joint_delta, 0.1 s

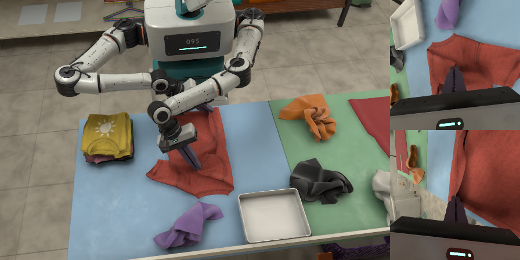R joints 95 42 -100 136 -98 39 -83, 290 44 23, 0 69 -73, 1 -73 -69, 3. L joints 95 -18 -97 52 -106 104 -118, 537 -37 22, 28 41 -87, 0 -90 -43, 3. Torso joints 211. Base. Camera 1194 -113 1115, -60 7 -80, 12 99 -1

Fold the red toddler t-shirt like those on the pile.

R511489505496513513506515 L503504506506502497503515
